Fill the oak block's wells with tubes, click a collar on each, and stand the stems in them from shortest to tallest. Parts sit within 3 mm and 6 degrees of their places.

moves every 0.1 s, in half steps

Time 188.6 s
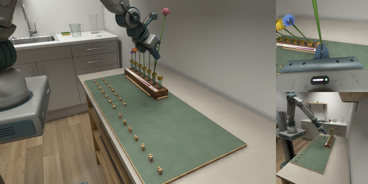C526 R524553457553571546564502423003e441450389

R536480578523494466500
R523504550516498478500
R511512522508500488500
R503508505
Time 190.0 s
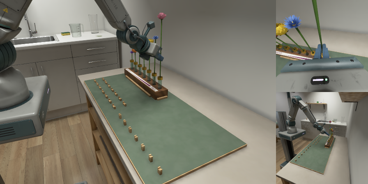C526 R528561467561558554566500425004e450457399

R500562500
R500562500
R500554498
R500542498
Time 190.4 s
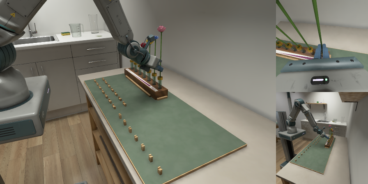C526 R528574467561558554566500425004e457465402

R500528500
R500516500
hold
R498502498
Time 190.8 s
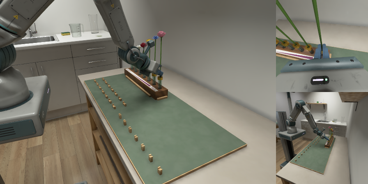C526 R528578467561558554566500425004e460467403

hold
hold
R500500500502500500513
hold
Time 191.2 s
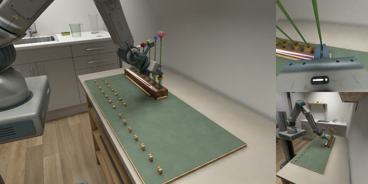C526 R528578466561558554566500425017e460468403

R500500500500500500500
hold
R500498500
R492494493
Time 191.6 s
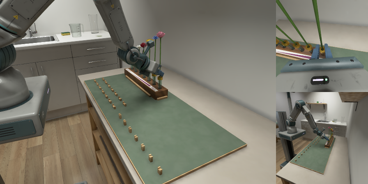C526 R528578467561558554566500425017e460468403

R482490485
R470480474
R458472468
R449468472
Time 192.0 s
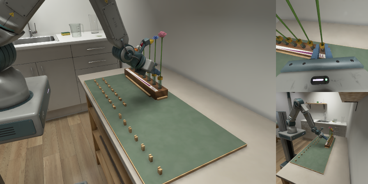C526 R522574462561558554566500425017e455462400

R446468479
R448468487
R449470493
R454474498
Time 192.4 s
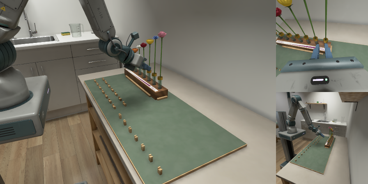C526 R512568458561558554566500425017e446454399

R460476503
R468480505
R474484504
R480488502
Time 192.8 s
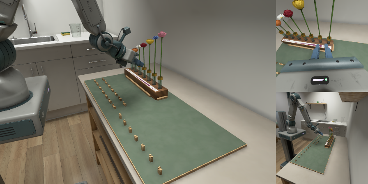C526 R503562459561558554566500425017e439449399

R486492501
R492494502
R496498501
hold
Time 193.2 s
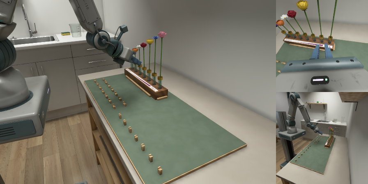C526 R501561459561558554566500425017e437448400

hold
hold
hold
hold
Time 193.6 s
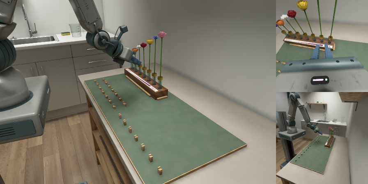C526 R501561459561558554566500425017e437448400

hold
hold
hold
hold
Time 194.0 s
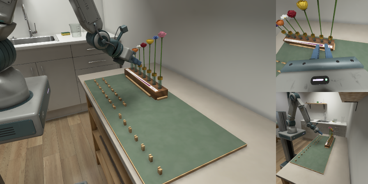C526 R501561459561558554566500425017e437448400

done
